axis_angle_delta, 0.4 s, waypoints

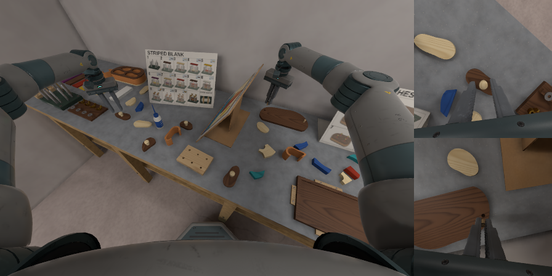R 794 -358 77, 0 0 -100, 73 68 0, 8. L 736 506 70, 0 0 -100, -37 93 0, 32. Base. Head 0 52. Camera 133 1 578, 62 0 -79, 0 -100 0

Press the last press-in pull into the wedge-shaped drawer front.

right position: 0.0 0.1 -3.6; gripper: 0.0
base: 0.0 0.0 0.0
